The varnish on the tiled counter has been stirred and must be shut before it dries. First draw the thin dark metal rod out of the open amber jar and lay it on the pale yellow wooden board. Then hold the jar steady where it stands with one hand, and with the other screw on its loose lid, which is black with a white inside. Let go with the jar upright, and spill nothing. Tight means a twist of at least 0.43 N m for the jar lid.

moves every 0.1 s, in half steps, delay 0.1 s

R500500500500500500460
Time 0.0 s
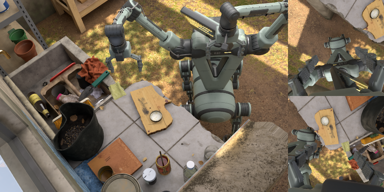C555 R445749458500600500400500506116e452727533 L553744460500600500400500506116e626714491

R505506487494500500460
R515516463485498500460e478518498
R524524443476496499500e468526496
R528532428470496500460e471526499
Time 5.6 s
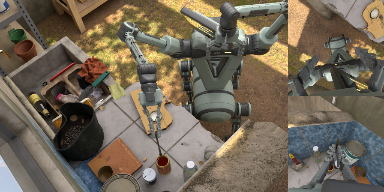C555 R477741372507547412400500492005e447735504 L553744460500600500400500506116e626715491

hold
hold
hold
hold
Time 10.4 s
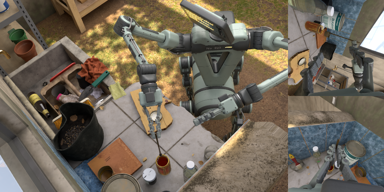C555 R477741372507547412400500492005e445726505 L517757391408526470493415447088e646742452

L498502494
hold
hold
hold
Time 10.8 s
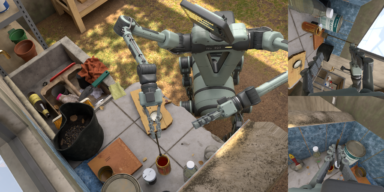C555 R477741372507547412400500492005e445726505 L516758388408521467500415447088e646744451

hold
hold
hold
hold
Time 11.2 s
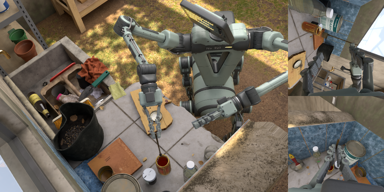C555 R477741372507547412400500492005e445726505 L516758388408521467500415447088e646744451

hold
hold
hold
hold
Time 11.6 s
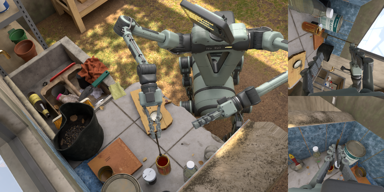C555 R477741372507547412400500492005e445726505 L516758388408521467500415447088e646744451

hold
hold
hold
hold
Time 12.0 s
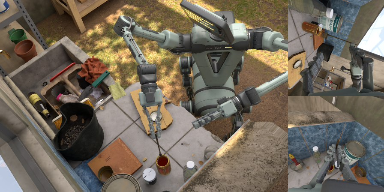C555 R477741372507547412400500492005e445726505 L516758388408521467500415447088e646744451

hold
hold
hold
hold
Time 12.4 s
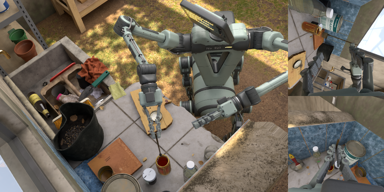C555 R477741372507547412400500492005e445726505 L516758388408521467500415447088e646744451

hold
hold
hold
hold
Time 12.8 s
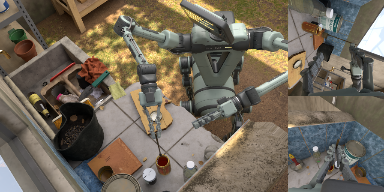C555 R477741372507547412400500492005e445726505 L516758388408521467500415447088e646744451

hold
hold
hold
hold
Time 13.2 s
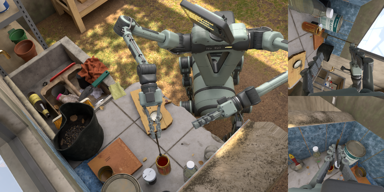C555 R477741372507547412400500492005e445726505 L516758388408521467500415447088e646744451

hold
hold
hold
hold
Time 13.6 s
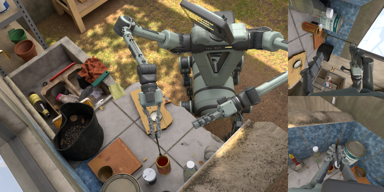C555 R477741372507547412400500492005e445726505 L516758388408521467500415447088e646744451

hold
hold
hold
hold
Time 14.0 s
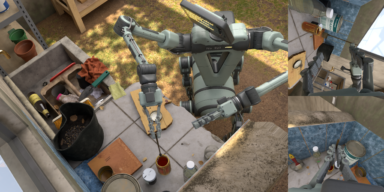C555 R477741372507547412400500492005e445726505 L516758388408521467500415447088e646744451

hold
hold
hold
hold
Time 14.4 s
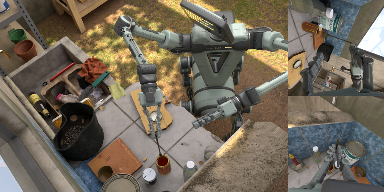C555 R477741372507547412400500492005e445726505 L516758388408521467500415447088e646744451

hold
hold
hold
hold
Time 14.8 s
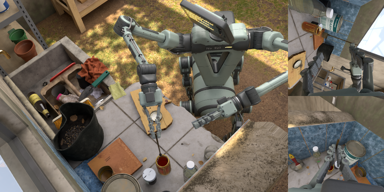C555 R477741372507547412400500492005e445726505 L516758388408521467500415447088e646744451

hold
hold
hold
hold
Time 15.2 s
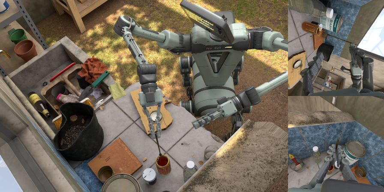C555 R477741372507547412400500492005e445726505 L516758388408521467500415447088e646744451

hold
R494514518510502498500
R487532538521504498500
R482544551529504497500
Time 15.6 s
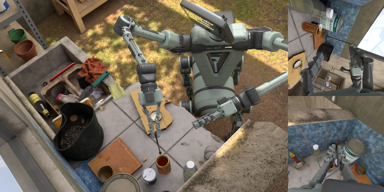C555 R476743374507552415400501493005e445726506 L516758388408521467500415447088e646744451

R481552558536506498500
R480556560538506497500
R478558563540506497500
R477558566540506497500
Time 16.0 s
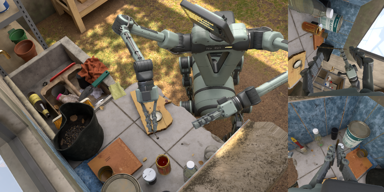C555 R472755387505571430400504498005e443727509 L516758388408521467500415447088e646744451

R478556563540506497500
R478556563540506498500
R478556563540506498500
R479556565540506497500
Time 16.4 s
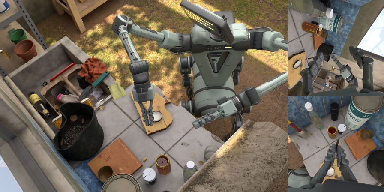C555 R467767401504589454400506504005e441728510 L516758388408521467500415447088e646744451

R479556565540506497500
R477558566540506497500
R477558564540506497500
R479556565540506497500
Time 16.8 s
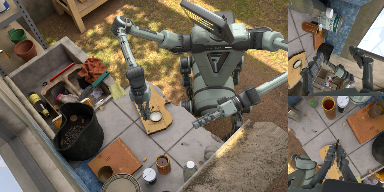C555 R462779416505598480401507510005e440730510 L516758388408521467500415447088e646744451

R479554565539506499500
R479554565539504499500
R478554563540506497500
R480556560540506497500
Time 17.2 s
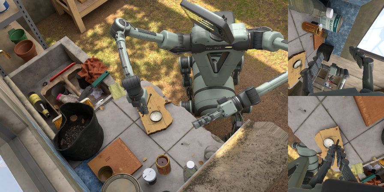C555 R458791430506599509401505516005e438733508 L516758388408521467500415447088e646744451

R480556556538506497500
R486558545536506498500
R491560530533504497500e509508459
R495558515528504499500e511508454
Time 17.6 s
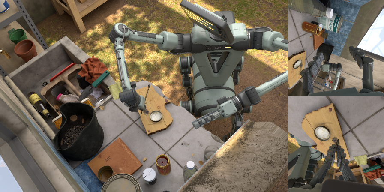C555 R454802440509594533402502521005e437736504 L516758388408521467500415447088e646744451

R500552504519502499500
R500538500509502501500
R500524500503502501512
R500510500500500500500
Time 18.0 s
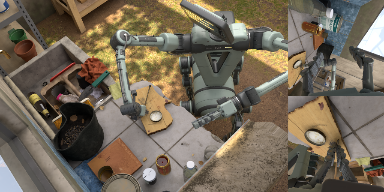C555 R454813442511588547403500523005e439738495 L515758388408521467500415447088e646744451

hold
hold
hold
hold
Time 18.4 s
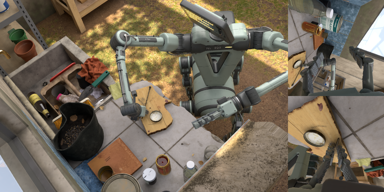C555 R454815442511588547403500523016e439739495 L516758388408521467500415447088e646744451

hold
hold
hold
hold
